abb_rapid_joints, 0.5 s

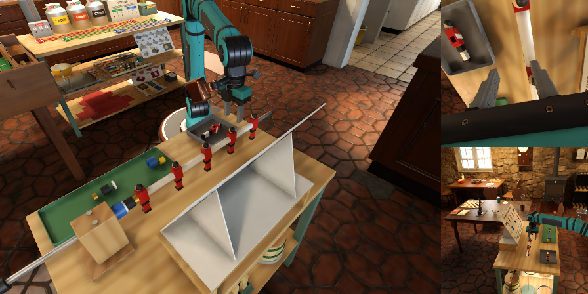R joints -18 5 91 0 84 63, 682 206 188, 0 0 -100, 70 71 0, 47. Base. Camera 1393 177 672, -75 -2 -66, -2 100 0
MoveAbsJ [-18.2,5.5,90.6,0.3,83.8,62.6], vmax, fine, tool0;
g_MoveTo 47.4;
Set_base [0.0,0.0,0.0];

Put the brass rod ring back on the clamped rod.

MoveAbsJ [-5.8,9.2,85.0,0.0,85.6,50.3], vmax, fine, tool0;
